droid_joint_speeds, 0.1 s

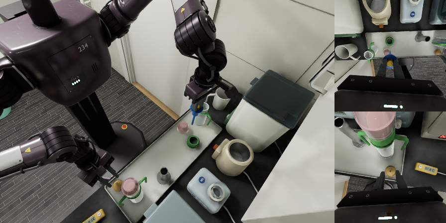R joints 92 61 -104 136 -70 -31 -27, 407 -186 84, 42 5 -91, 12 -99 0, 30. L joints 139 23 -132 90 -72 44 -46, 524 166 283, 0 -1 -100, -23 -97 1, 18. Torso joints 734. Base. Camera 654 -191 775, -33 45 -83, 79 62 2

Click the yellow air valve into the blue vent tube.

[0.00, -0.01, 0.00, 0.00, 0.00, 0.00, 0.01, 0.73, 0.24, 0.46, -0.36, 0.16, -0.07, -0.07, -0.71, 1.00, 0.000, 0.000, 0.000, 0.00]
